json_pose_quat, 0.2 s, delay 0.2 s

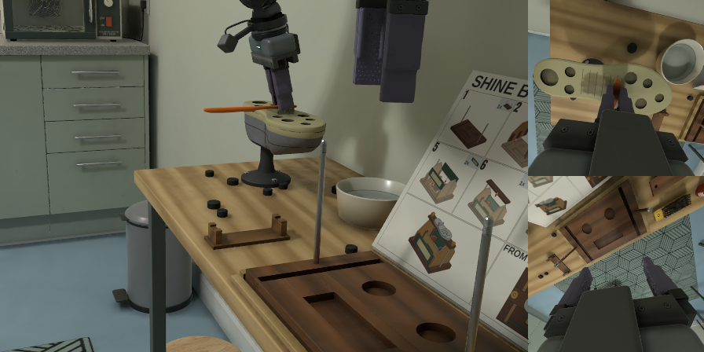R 299 -178 291, 0 0 -100, 0 -100 0, 94. L 275 381 174, 24 9 -97, 32 -95 -1, 12. Base. Camera 137 -757 367, 9 96 -28, 100 -8 4
{"right": {"position": [0.299, -0.178, 0.291], "rotation": [0.000, -1.000, 0.000, 0.000], "gripper": 0.094}, "left": {"position": [0.275, 0.381, 0.174], "rotation": [0.024, -0.979, -0.160, -0.127], "gripper": 0.012}, "base": [0.000, 0.000, 0.000]}

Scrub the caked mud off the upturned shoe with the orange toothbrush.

{"right": {"position": [0.299, -0.179, 0.291]}, "left": {"position": [0.268, 0.402, 0.173], "rotation": [0.021, -0.978, -0.160, -0.128], "gripper": 0.000}}
